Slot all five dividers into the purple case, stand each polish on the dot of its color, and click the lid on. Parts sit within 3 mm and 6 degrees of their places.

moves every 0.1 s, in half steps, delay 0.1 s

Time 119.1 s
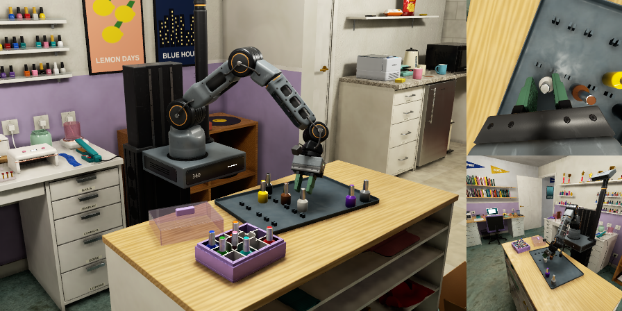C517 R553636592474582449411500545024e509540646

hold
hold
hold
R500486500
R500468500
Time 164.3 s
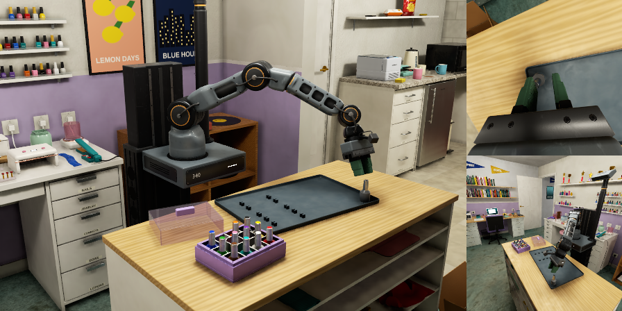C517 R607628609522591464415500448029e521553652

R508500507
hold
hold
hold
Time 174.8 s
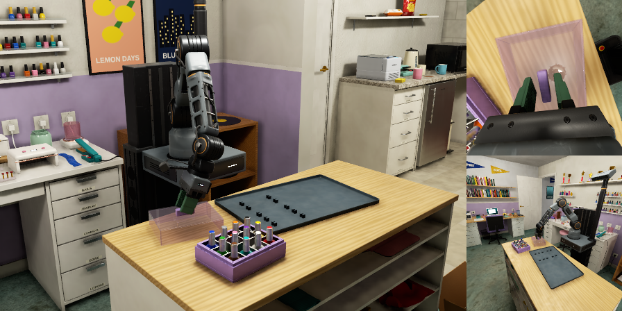C517 R461639563462591484461500592034e467529624

hold
R500500500500500500466
hold
hold
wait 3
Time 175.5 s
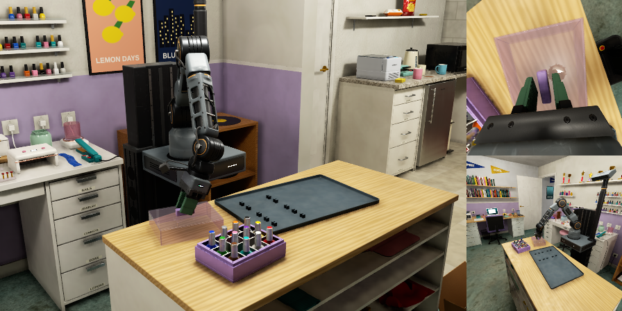C517 R461639563462591484461500592025e467530624

hold
hold
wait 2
R500488500
R500470500
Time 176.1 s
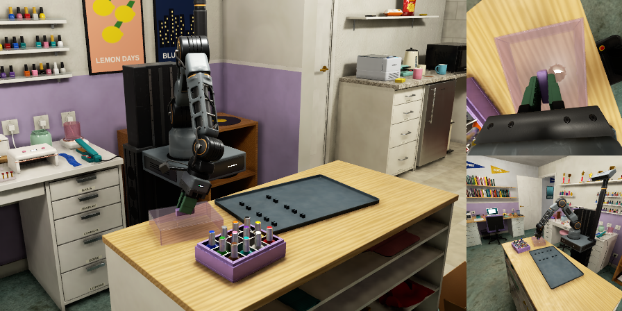C517 R461639563462591484461500592016e467530624

R500440500
R504414495
R517404480500496500500
R534412462500492500500
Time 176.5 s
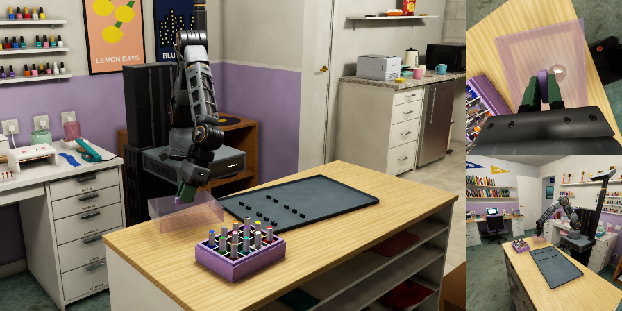C517 R461627562462591484461500592016e465524630

R556438438500486500500
R575466420500482500500
R584486408501480502500
R589492405500478500500
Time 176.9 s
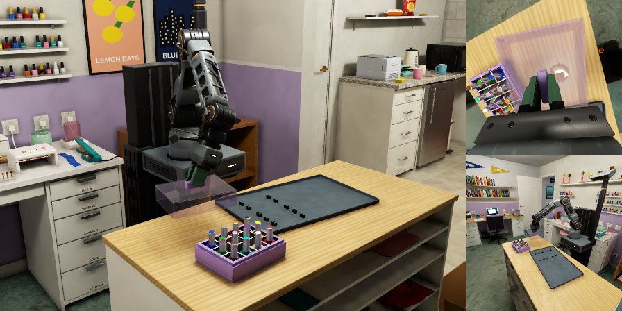C517 R472613550464591481453500588016e468526629

R590496406497478500500
R588498407497478500500
R580506416498480501500
R567518428499484498500
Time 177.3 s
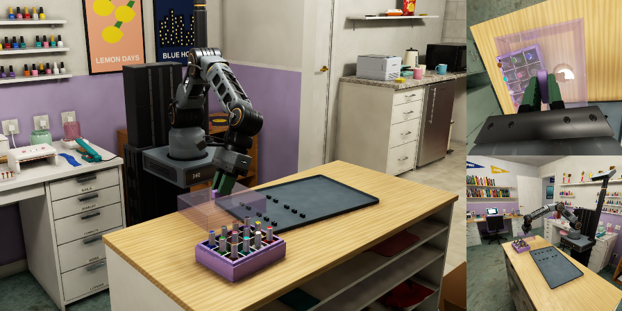C517 R491612530467591476439499579016e478541616

R543536454499490498500
R521550475497494500500
R507544490
R502526496
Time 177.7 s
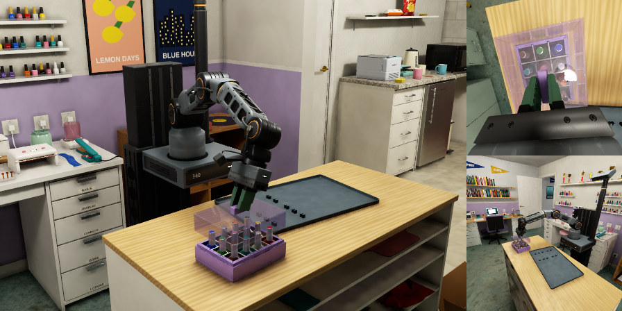C517 R502619519469591473433499574016e483556608

R500510500500500500500
hold
hold
hold
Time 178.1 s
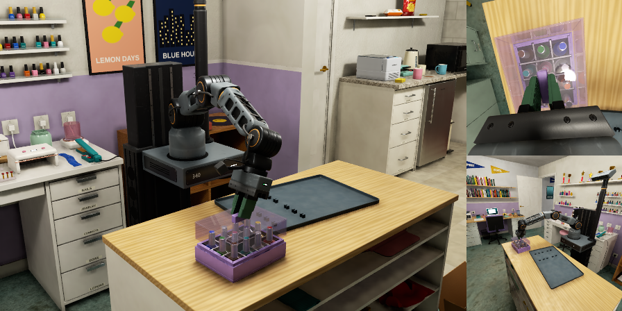C517 R502623518469591472432500574016e484558607

R498502501
R498506501
R498510501
R498510501499500498500
R500510500
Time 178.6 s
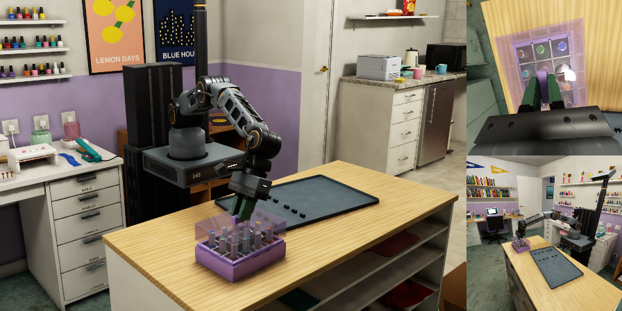C517 R502624518469591472432500574016e484558607

R500510500
R500510500
R500510500
R500510500
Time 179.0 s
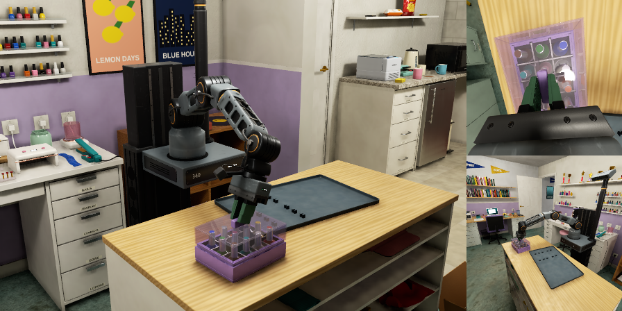C517 R502627518470591472432500574016e484559607

R500510500
R500498500
hold
hold
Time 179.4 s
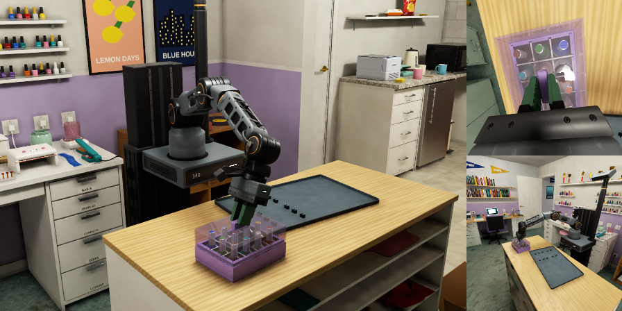C517 R501628518470591472432500574016e484560607

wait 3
R500500500
R500504500
R500510500
R501514502
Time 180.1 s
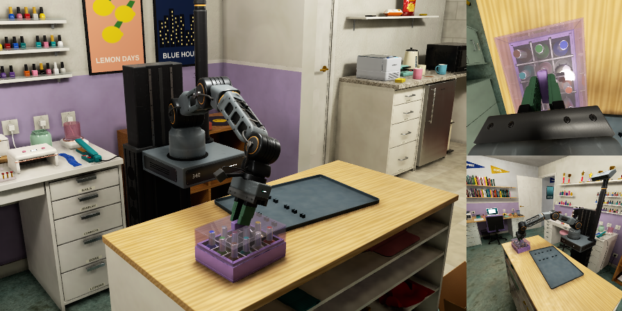C517 R501628518470591472432500574016e484560607

R501518502
R500520500
hold
R502500499
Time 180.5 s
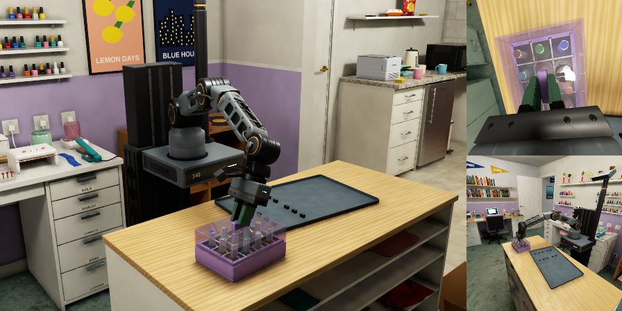C517 R502628518470591472432501574016e484560606

R500500500
hold
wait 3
R500498503
R500496503
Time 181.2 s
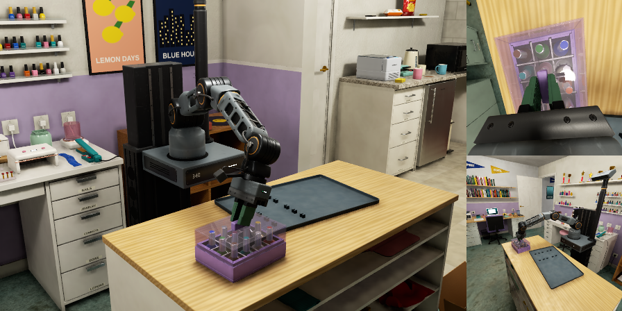C517 R502628518470591472432501574016e484560607

hold
hold
R500480503
R500466503
R501462502
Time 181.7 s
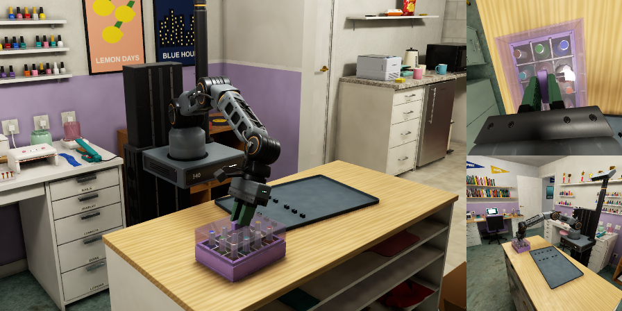C517 R501627518470591473432500574016e484559607

hold
hold
R501482502
hold
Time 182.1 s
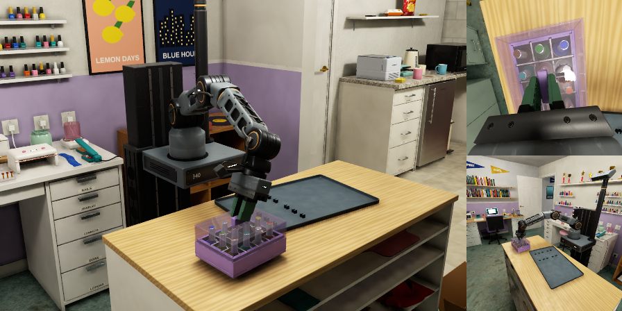C517 R502625518470591472432500574016e484558607

hold
hold
R501494502
R501498502
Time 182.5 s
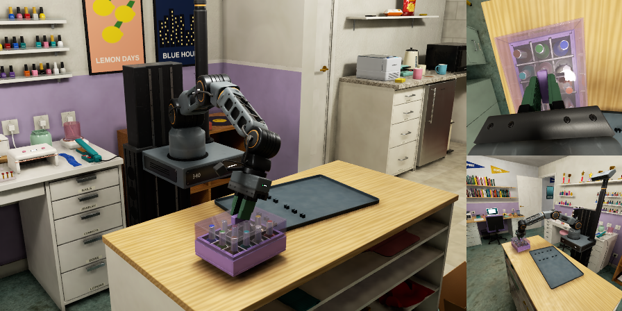C517 R502624518470591472432500574016e483558607

R501500504
R501502504
R501502504
R501500502
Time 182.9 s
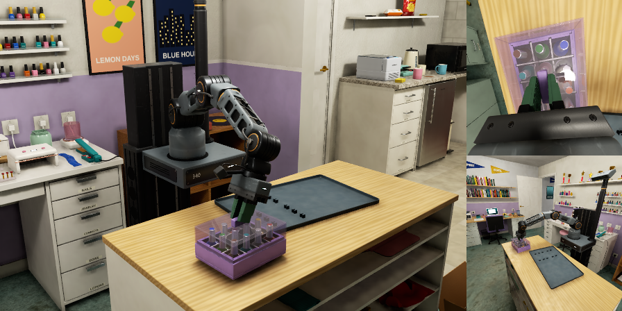C517 R502626518470591472432500574016e484558607

R501498502
R500496503
R500496503
R500496503
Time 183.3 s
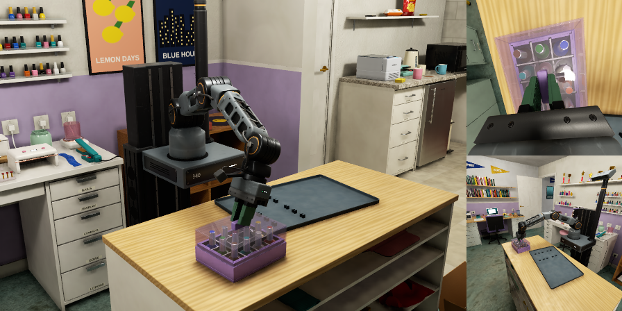C517 R502628518470591472432501574016e484559607

hold
hold
R500498503
R498510501500500500515
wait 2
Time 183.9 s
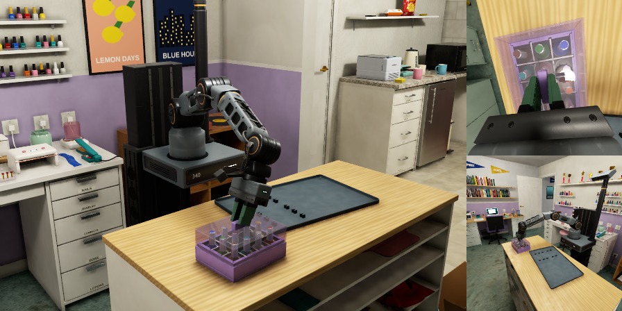C517 R502628518470591472432500574016e484560607

hold
hold
hold
R498504501500500500540
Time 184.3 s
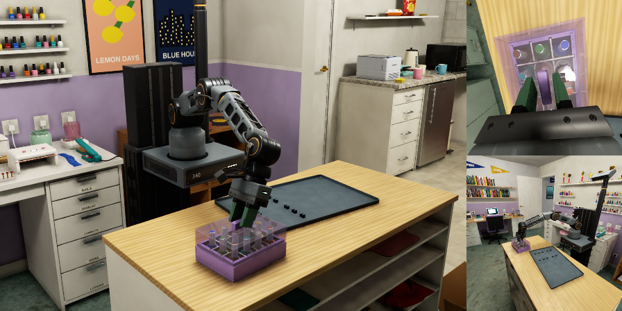C517 R502629518470591472432501574031e484560607

R498496501502500499540
R498484504503500500540
R498458504500500500540
R499434506500500500537
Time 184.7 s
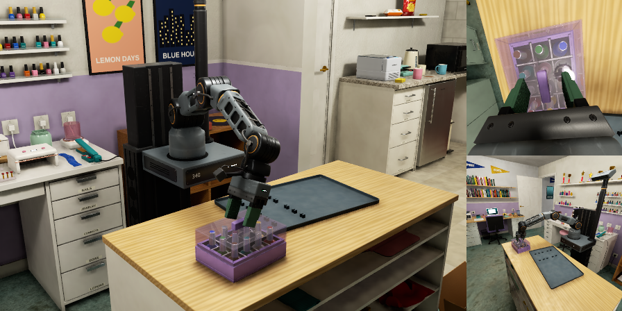C517 R501626518470591472432500574062e484559607

R495420516
R490418527500500500500
R484418546
R478426558
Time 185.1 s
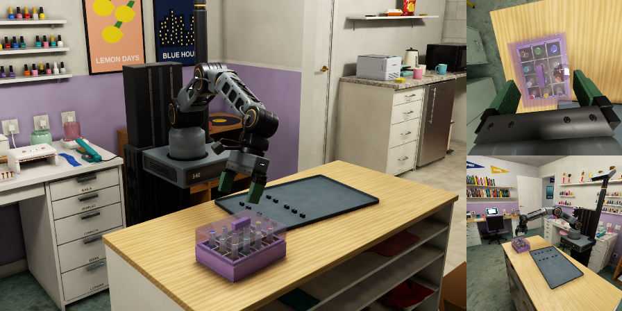C517 R500609523470591472432501574094e482549611

R481446549
R488472531
R496490515
R499498506
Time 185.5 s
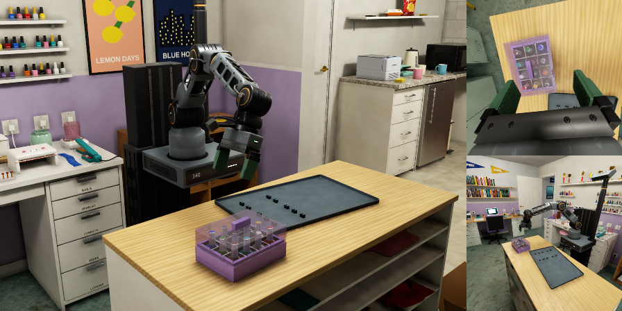C517 R497599532470591472432501574094e478536621

hold
hold
hold
hold
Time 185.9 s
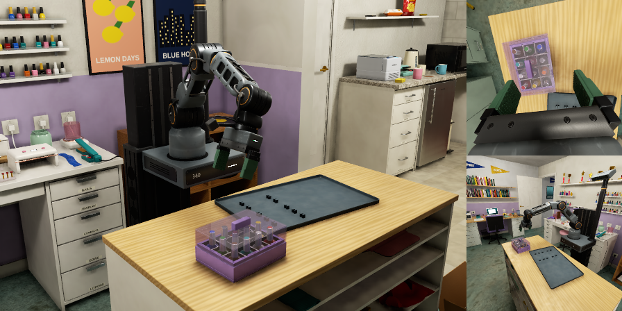C517 R497599533470591472432500574094e478535621

hold
hold
hold
hold
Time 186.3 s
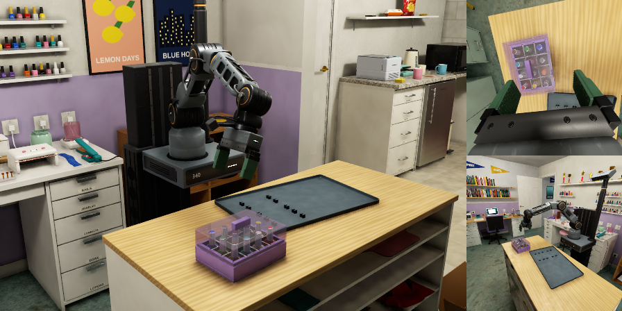C517 R497599533470591472432500574094e478535621

done
